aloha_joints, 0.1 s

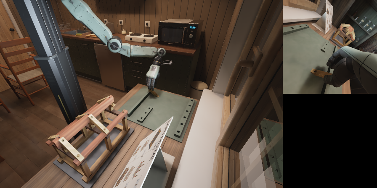R joints -5 33 50 -31 -107 124, 612 -69 40, -2 -3 -100, -53 -85 4, 34, tips 19 29 149, 30 83 150, 8 83 150, -14 48 79. Torso joints 776. Base. Camera 533 -960 594, -1 82 -57, 100 1 -2
[-0.088, 0.579, 0.876, -0.550, -1.865, 2.166, 0.30, 0.019, 0.029, 0.149, 0.030, 0.083, 0.150, 0.008, 0.083, 0.150, -0.014, 0.048, 0.079, 0.776, 0.000, 0.000, 0.000]

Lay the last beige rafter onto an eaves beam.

[-0.088, 0.581, 0.848, -0.546, -1.843, 2.180, 0.26, 0.019, 0.033, 0.149, 0.030, 0.079, 0.150, 0.008, 0.080, 0.150, -0.014, 0.048, 0.080, 0.776, 0.000, 0.000, 0.000]
